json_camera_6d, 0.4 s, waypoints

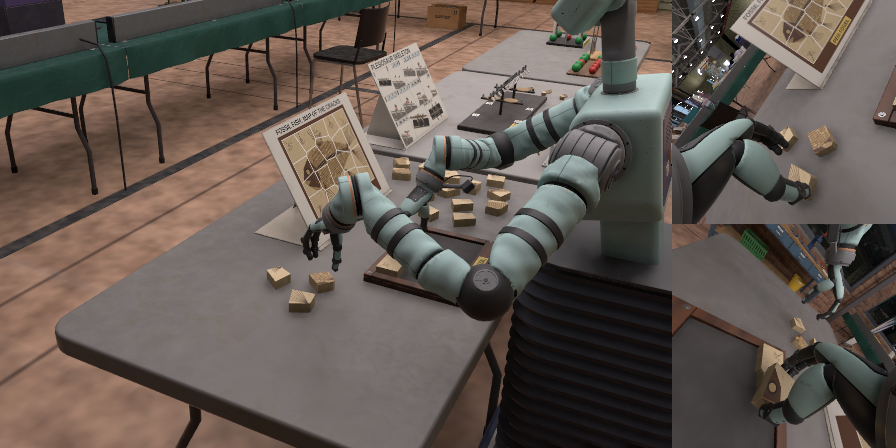R 167 29 1543, -2 89 45, -83 24 -51, 46, tips 13 10 105, 18 69 105, 3 69 105. L -24 71 1385, -3 90 44, 68 34 -65, 51, tips 13 -7 105, 18 -71 106, 3 -70 105. Base. Camera 771, 2 -90 -44
{"right": {"position": [0.167, 0.029, 1.543], "rotation": [0.564, 0.379, -0.734, -0.826, 0.238, -0.512], "gripper": 0.046, "thumb": [0.013, 0.010, 0.105], "index": [0.018, 0.069, 0.105], "middle": [0.003, 0.069, 0.105]}, "left": {"position": [-0.024, 0.071, 1.385], "rotation": [0.737, -0.283, 0.614, 0.676, 0.342, -0.653], "gripper": 0.051, "thumb": [0.013, -0.007, 0.105], "index": [0.018, -0.071, 0.106], "middle": [0.003, -0.070, 0.105]}, "base": [0.000, 0.000, 0.000]}

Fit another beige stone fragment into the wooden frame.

{"right": {"position": [0.164, 0.065, 1.488], "rotation": [0.848, 0.252, -0.466, -0.529, 0.367, -0.765], "gripper": 0.032, "thumb": [0.014, 0.029, 0.102], "index": [0.017, 0.057, 0.104], "middle": [0.003, 0.062, 0.104]}, "left": {"position": [-0.024, 0.071, 1.385], "rotation": [0.737, -0.283, 0.614, 0.675, 0.342, -0.653], "gripper": 0.052, "thumb": [0.013, -0.007, 0.105], "index": [0.018, -0.071, 0.105], "middle": [0.003, -0.071, 0.105]}, "base": [0.000, 0.000, 0.000]}
